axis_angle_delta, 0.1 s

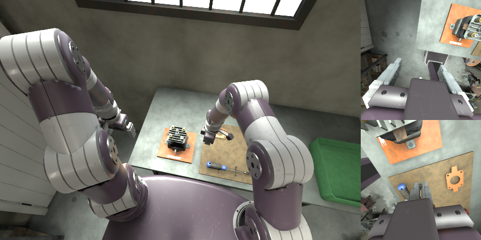R 423 -45 923, 0 0 -100, 99 -12 0, 9. L 298 332 1089, 0 0 -100, 0 -100 0, 94. Base. Camera 11 16 1719, 54 11 -84, 21 -98 0

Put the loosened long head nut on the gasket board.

right position: 0.4 -2.0 -3.4; rotation: 0.00 0.00 -1.00 27.9; gripper: 0.0
left position: 0.0 0.0 0.0; rotation: 0.97 -0.26 0.01 0.1
base: 0.0 0.0 0.0
